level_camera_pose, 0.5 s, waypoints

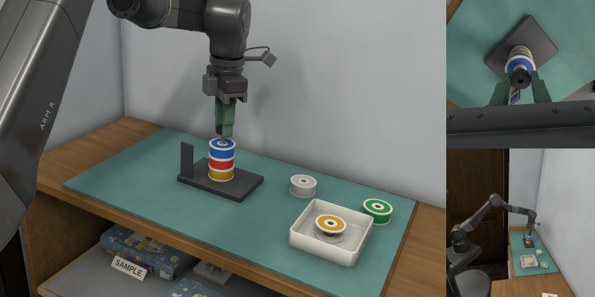R 21 390 896, 0 100 0, 37 0 -93, 30. Base. Camera 1311, 2 44 90, 100 -5 0
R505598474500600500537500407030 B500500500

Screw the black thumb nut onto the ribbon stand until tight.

R505600474500600500537500407000
